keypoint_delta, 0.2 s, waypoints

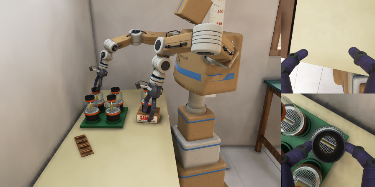R -325 479 1314, -37 91 -16, -41 0 91, 51, tips 0 -34 146, 0 34 146. L 11 430 819, -29 96 -6, -20 0 98, 74, tips 0 45 146, 0 -45 147. Base. Camera 1431, -2 37 93, 100 4 0

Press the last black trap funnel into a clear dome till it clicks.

R500505500493500513505500486t500528491i500459484 L500500500501500496499500504t500500500i500500500 B500500500
